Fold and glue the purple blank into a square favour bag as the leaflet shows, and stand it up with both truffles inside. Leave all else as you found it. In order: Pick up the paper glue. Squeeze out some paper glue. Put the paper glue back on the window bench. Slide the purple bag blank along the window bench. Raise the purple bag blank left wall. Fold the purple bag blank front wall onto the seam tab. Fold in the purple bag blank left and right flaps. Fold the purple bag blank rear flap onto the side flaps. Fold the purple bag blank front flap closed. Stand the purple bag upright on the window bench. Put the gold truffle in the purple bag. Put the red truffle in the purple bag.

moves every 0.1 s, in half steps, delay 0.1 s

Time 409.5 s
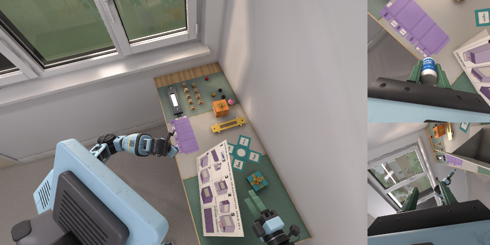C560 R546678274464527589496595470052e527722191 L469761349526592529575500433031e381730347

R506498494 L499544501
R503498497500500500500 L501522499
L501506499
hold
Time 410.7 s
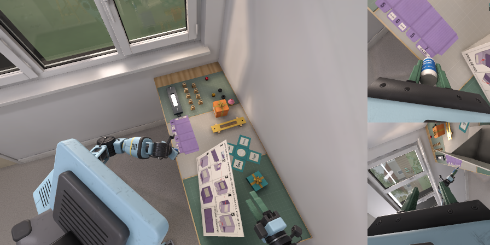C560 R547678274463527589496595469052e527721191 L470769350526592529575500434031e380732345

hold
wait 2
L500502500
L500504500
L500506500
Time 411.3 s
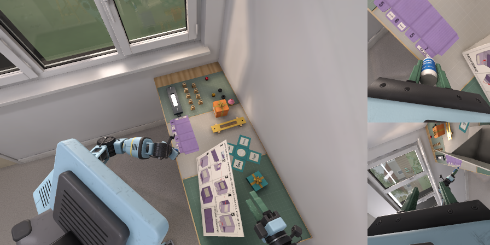C560 R547678274463527589496595469052e527721191 L470770350526592529575500434031e380732345

L500504500
L500504500
L500504500
L500504500
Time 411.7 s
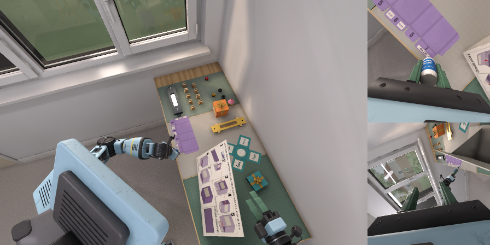C560 R547678274463527589496595469052e527721191 L470771350526592529575500434031e380732345

L500504500
L500504500
L500500500
hold
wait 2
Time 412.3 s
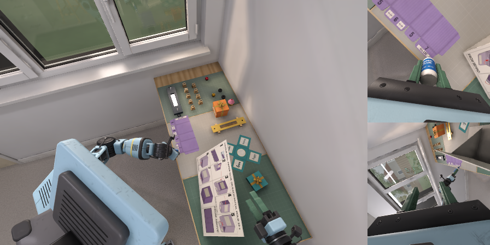C560 R547678274463527589496595469052e527721191 L470771350526592529575500434031e380733345

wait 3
L499498501499500501500
L497498509
L495500517
L493500521
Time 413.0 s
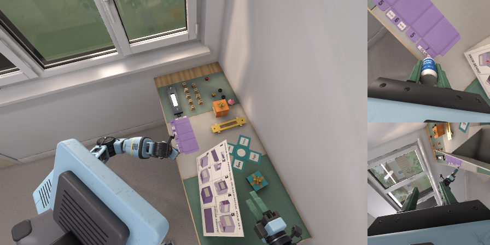C560 R547678274463527589496595469052e527721191 L469771352526592529575500434031e379732345

L492500520
L493500521
L495500520
L495500520
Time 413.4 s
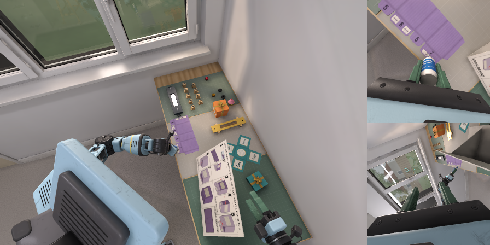C560 R547678274463527589496595469052e527721191 L468771357526592529575500434031e377730347

L495500520
L492500520
L493500519
L496500513
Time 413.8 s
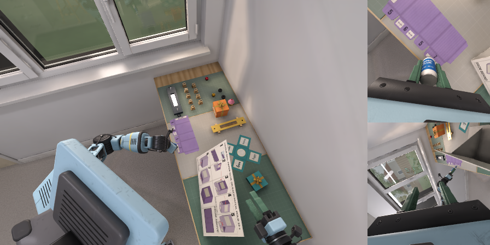C560 R547678274463527589496595469052e527721191 L467771361526592529575500434031e376729348

L499498504
L500492500
L500486503
L496486524
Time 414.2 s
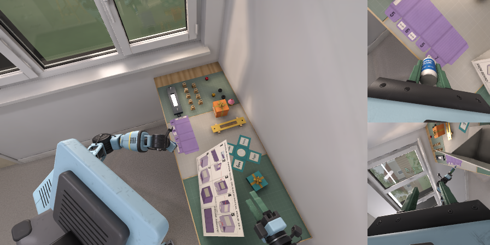C560 R547678274463527589496595469052e527721191 L466770362526592529575500434031e376728348

L491490547
L488494558
L489498561
L488506558
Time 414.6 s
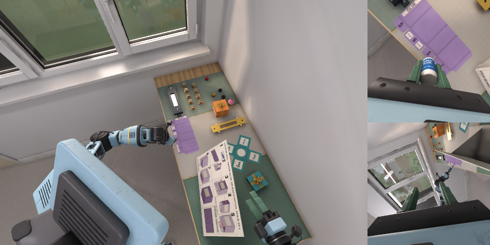C560 R547678274463527589496595469052e527721191 L464769373526592529575500434031e374725350

L488510553
L494506533
L497502511
hold
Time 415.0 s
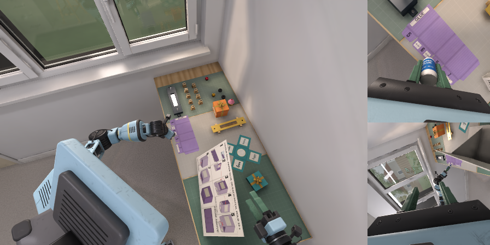C560 R547678274463527589496595469052e527721191 L463770381526592529575500434031e373723351

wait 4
L500500500
L500504500
L501506501
L500506500
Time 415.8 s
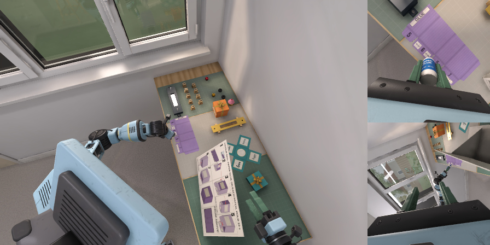C560 R547678274463527589496595469052e527721191 L463771381526592529575500434031e373724351

L500504500
L500504500
L500504500
L500500500
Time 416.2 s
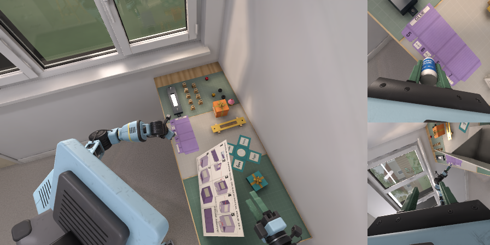C560 R547678274463527589496595469052e527721191 L463772381526592529575500434031e373724351

hold
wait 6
L500498506
L497498511
L496500516
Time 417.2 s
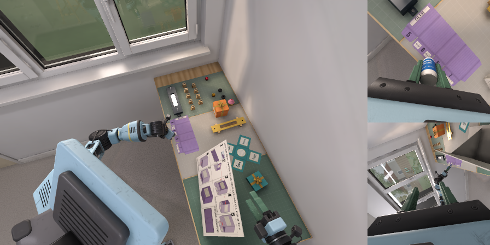C560 R547678274463527589496595469052e527721191 L463771382526592529575500434031e373723351

L495500514
L496500510
L499498504
L500492500
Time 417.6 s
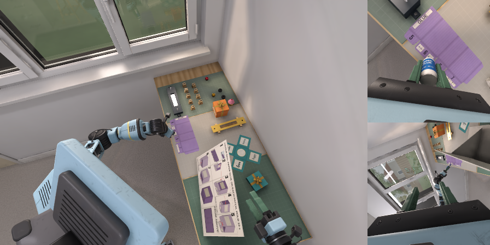C560 R547678274463527589496595469052e527721191 L462771384526592529575500434031e373723351

L499488501
L495490514
L492496528
L491500536
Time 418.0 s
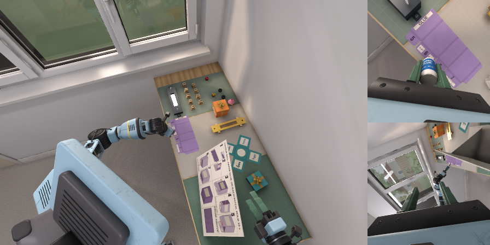C560 R547678274463527589496595469052e527721191 L461770386526592529575500434031e372722352

L491502533
L493504521
L497506506
L499508499501500501500
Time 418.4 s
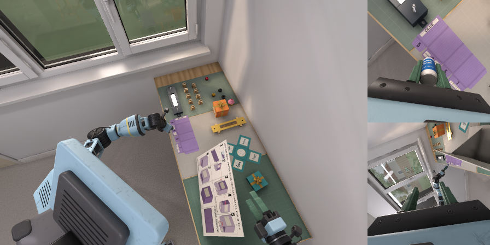C560 R547678274463527589496595469052e527721191 L460770392526592529575500434031e372721352

L500508500
L499504507
L496500513
L495500514
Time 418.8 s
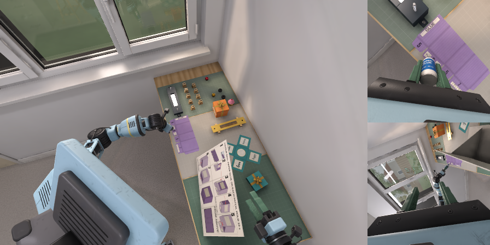C560 R547678274463527589496595469052e527721191 L460771393525592530575501434031e372721352

L496500513
L497500509
L500498503
L500492500
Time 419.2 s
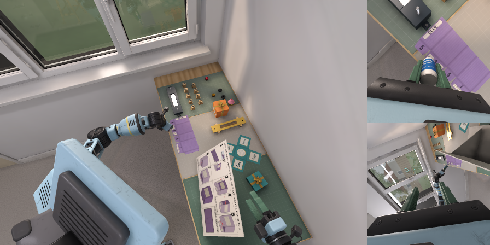C560 R547678274463527589496595469052e527721191 L459772395525592530575501434031e372721353

L502488504
L508486530
L518492556
L523500569
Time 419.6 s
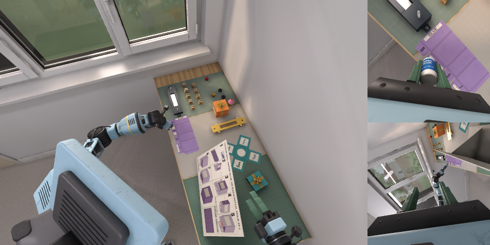C560 R547678274463527589496595469052e527721191 L460769400525592530575500434031e377720354

L520508566500500500500
L511508541
hold
hold
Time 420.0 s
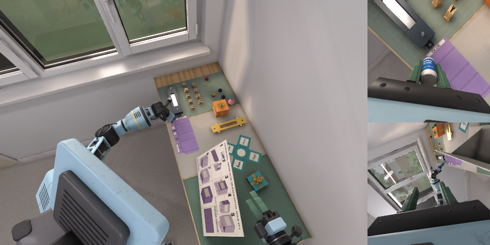C560 R547678274463527589496595469052e527721191 L464770411525592529575500434031e384719354

hold
hold
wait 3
L501502501
hold
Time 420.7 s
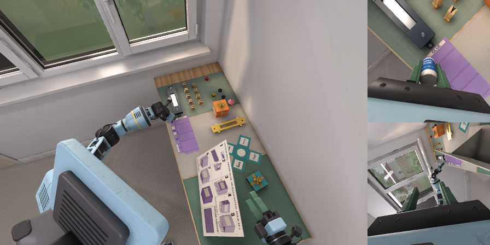C560 R547678274463527589496595469052e527721191 L464771411525592529575500434031e384719354

L501504501
L501504501
L500504500
L500504500
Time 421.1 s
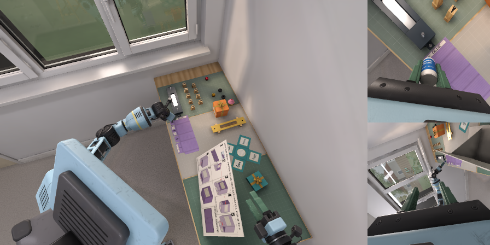C560 R547678274463527589496595469052e527721191 L464771411525592529575500434031e384719354

L500504500
L500500500
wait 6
L501498501
L507498504499500499500
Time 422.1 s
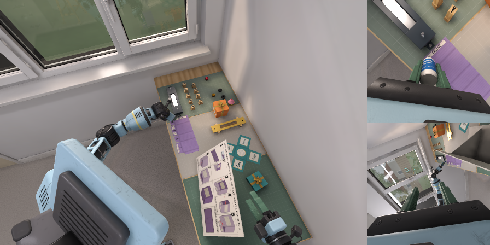C560 R547678274463527589496595469052e527721191 L464771411525592529575500434031e384719354

L514498505
L520500505
L520500505
L520500505
